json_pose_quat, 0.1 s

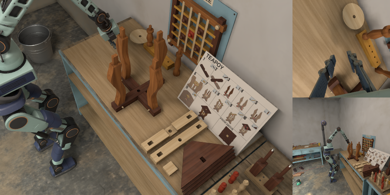R 576 -107 133, 42 -1 -91, 87 -28 40, 40. Base. Camera -38 -1112 1247, 37 46 -81, 79 -61 1
{"arm": {"position": [0.576, -0.107, 0.133], "rotation": [0.131, 0.781, 0.587, 0.169], "gripper": 0.040}, "base": [0.000, 0.000, 0.000]}

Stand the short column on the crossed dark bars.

{"arm": {"position": [0.630, -0.095, 0.158], "rotation": [0.141, 0.675, 0.719, 0.080]}}
